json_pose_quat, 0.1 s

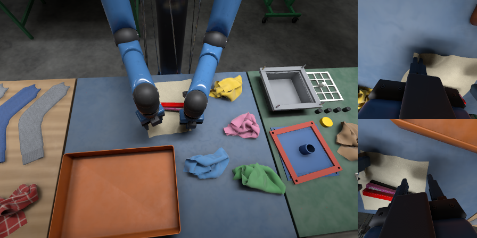R 491 -65 63, 0 0 -100, 52 -86 0, 52. L 478 92 14, 0 0 -100, 8 -100 0, 2. Base. Camera 738 10 704, -39 5 -92, 0 100 6
{"right": {"position": [0.491, -0.065, 0.063], "rotation": [0.000, 0.963, 0.268, 0.003], "gripper": 0.052}, "left": {"position": [0.478, 0.092, 0.014], "rotation": [0.001, 0.999, 0.038, 0.000], "gripper": 0.002}, "base": [0.000, 0.000, 0.000]}

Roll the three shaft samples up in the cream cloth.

{"right": {"position": [0.475, -0.067, 0.065], "rotation": [0.000, 0.938, 0.347, 0.002]}, "left": {"position": [0.478, 0.092, 0.012], "rotation": [0.000, 0.999, 0.038, -0.001], "gripper": 0.000}}
